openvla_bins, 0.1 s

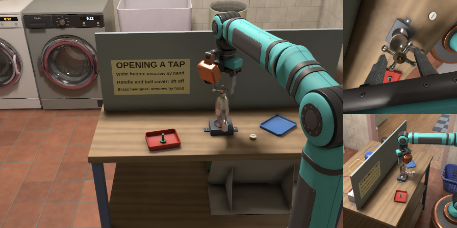R 183 -91 1338, 1 86 51, 71 35 -61, 54. Camera 1646, -2 -86 -52

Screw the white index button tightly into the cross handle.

128 123 124 128 128 128 125
